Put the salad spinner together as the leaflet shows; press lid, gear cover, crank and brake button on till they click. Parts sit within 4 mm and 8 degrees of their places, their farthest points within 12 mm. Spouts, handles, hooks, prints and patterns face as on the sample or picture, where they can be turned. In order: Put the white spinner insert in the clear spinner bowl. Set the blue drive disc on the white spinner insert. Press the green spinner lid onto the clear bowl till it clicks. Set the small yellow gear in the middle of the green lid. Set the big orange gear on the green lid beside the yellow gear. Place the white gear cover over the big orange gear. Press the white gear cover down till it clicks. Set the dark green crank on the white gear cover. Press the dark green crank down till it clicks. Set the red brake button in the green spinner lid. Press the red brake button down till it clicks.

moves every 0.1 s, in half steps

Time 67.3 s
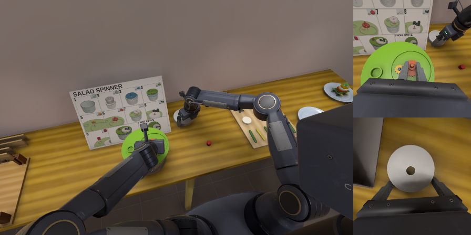C550 R509708416490598514582500557105e585635374 L469673361496570571600500506018e445591258

hold
hold
L503500499
hold
hold
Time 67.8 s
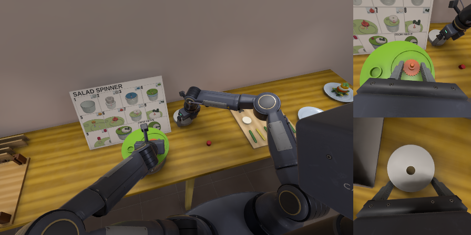C550 R509708416490598514582500557104e585635374 L469674361496571571600500506045e444592258

L501496498
L503484499
L499470496500498500500
L486456487500488500500e535480466
R503496499 L469450474498480499500e508506448
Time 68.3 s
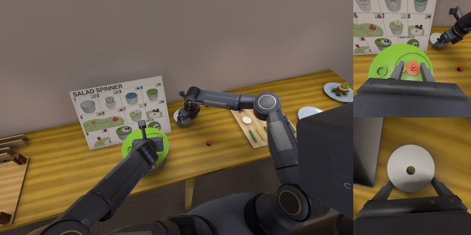C550 R510708416490598514582500557104e585635374 L467667359492571570599500512045e450588253

R501484498 L442462454498474499500
R501474498 L420478438498470499500
R501470498 L410486431498466499500e466564421
R501472498 L410490431496466499500e461578429
R503482499 L408494430496464499500e455594436
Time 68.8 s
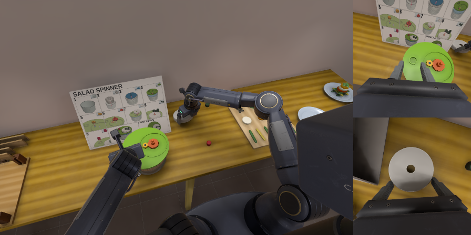C550 R509702415490598514582500557104e585632373 L444662342473573563591499541045e441604232

L406498429498464499500e469586443
L408502430498464499500e483574450
L410504429496464501500e487570457
L408506428496464501500e496560463
L410508431496464499500e498554468
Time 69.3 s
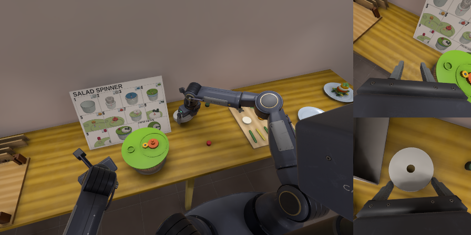C550 R509702415490598514582500557104e585632373 L419663323455575549573499569045e436625218

L417512435496466499500e498548474
L429512444497470501500e505528479
L447508456497478501500
L467504472497486501500
L487502487
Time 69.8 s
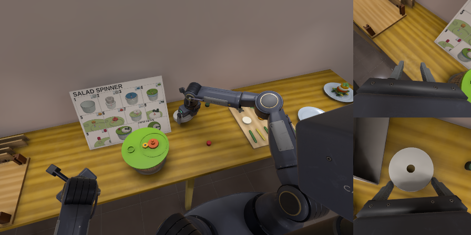C550 R509702415490598514582500557104e585632373 L403665311447576537557500582045e438632212

L499500497500498500500
hold
L503498499
hold
R503502499496498499500
R503510499491498495500
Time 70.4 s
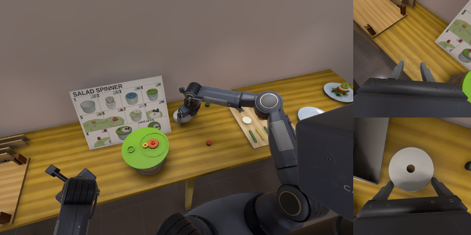C550 R510702415490599513582500558104e585632373 L403665311447576537557500582045e438632212

R500518500486500491500
R501524498483500488500
R501520496487500489500
R503512497492500493500
R504504499495500496500
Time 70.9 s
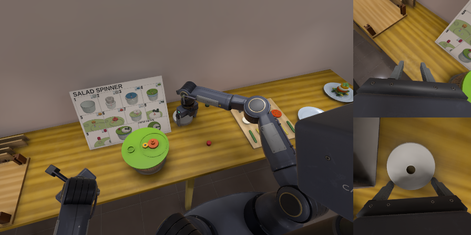C550 R509707415499600501581500558103e576639373 L403665311447576537557500582045e438632212

hold
hold
R501498498500500500507
hold
hold
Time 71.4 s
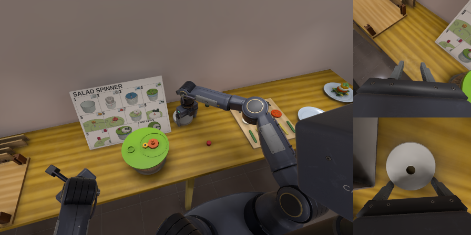C550 R509707415500600500581500558103e575639373 L403665311447576537557500582045e438632212

hold
hold
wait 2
R501502503
R498504506
R497504508
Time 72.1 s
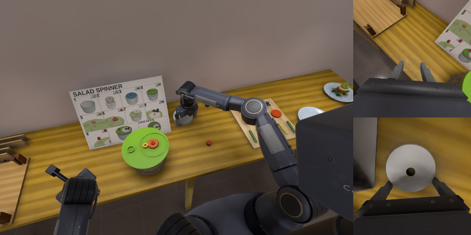C550 R509708416500600500581500558110e574640373 L403665311447576537557500582045e438632212

R497502508
hold
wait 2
R503498499500500500497
hold
hold
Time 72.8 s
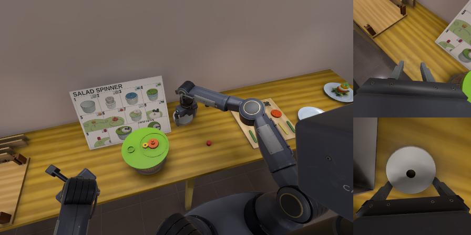C550 R508708417500600500581500558110e572641372 L403665311447576537557500582045e438632212

R501500498502500501496
hold
R503500499500500500496
R503500499500500500508
R503498499500502500508
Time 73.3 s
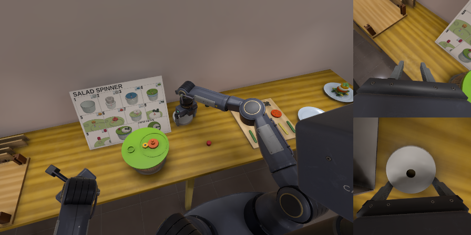C550 R508708417500600500581500558108e572641372 L403665311447576537557500582045e438632212

hold
R503498499500500500500
R503494499
R503484499
R503476499
R503474499
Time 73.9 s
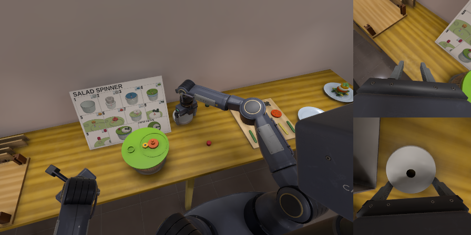C550 R508706417500600500582500558108e572640372 L403665311447576537557500582045e438632212

R503480499
hold
hold
hold
R501486496500498500500
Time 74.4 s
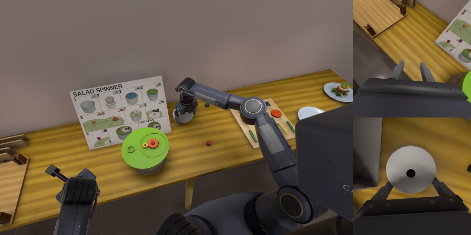C550 R508703417500600500582500558108e572639372 L403665311447576537557500582045e438632212

R503470492500494500500
R509450480500488500500
R514436465500484500500
R522428444500484500500
R527434427500484500500
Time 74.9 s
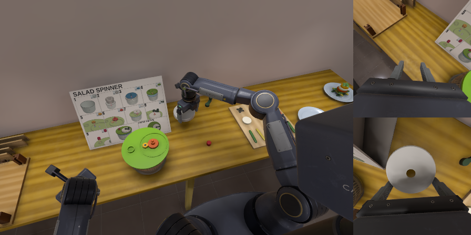C550 R511690410500600500575500566108e579629371 L403665311447576537557500582045e438632212

R531440416499482502500
R529442411499480502500
R521444410498480499500
R507444412498478499500e523464483
R485442414498474499500e497472484
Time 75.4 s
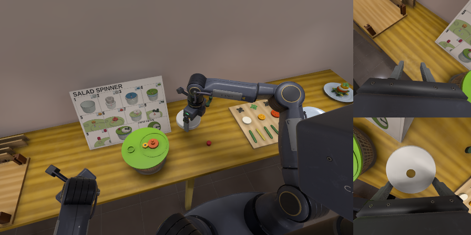C550 R516673384499600501559500581108e592615366 L403665311447576537557500582045e438633212

R461446423500470500500e469478485
R433456443500470500500e436492489
R414468466500472500500
R403482486500474500500
R401490498500478500500
